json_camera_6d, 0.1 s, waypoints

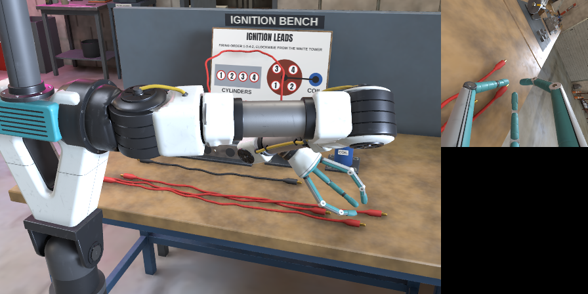R 338 144 1141, 76 65 -1, -6 6 -100, 30, tips 0 -22 199, 18 10 199, -18 11 199. Base. Camera 699, -4 -90 -43
{"arm": {"position": [0.338, 0.144, 1.141], "rotation": [0.645, -0.760, -0.080, -0.059, 0.055, -0.997], "gripper": 0.030, "thumb": [0.000, -0.022, 0.199], "index": [0.018, 0.010, 0.199], "middle": [-0.018, 0.011, 0.199]}, "base": [0.000, 0.000, 0.000]}

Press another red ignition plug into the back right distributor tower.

{"arm": {"position": [0.345, 0.156, 1.139], "rotation": [0.635, -0.770, -0.064, -0.046, 0.044, -0.998], "gripper": 0.030, "thumb": [0.000, -0.020, 0.199], "index": [0.018, 0.010, 0.200], "middle": [-0.017, 0.011, 0.199]}, "base": [0.000, 0.000, 0.000]}
